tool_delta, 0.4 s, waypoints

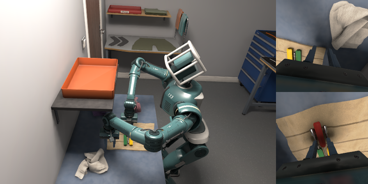R -9 989 1010, -1 100 0, 100 1 1, 31. L -116 959 831, -1 100 -1, -100 -1 -2, 38. Base. Camera 1028, 3 56 83, 100 -6 0

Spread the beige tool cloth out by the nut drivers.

R503499484500500499500 L500500500 B500500500
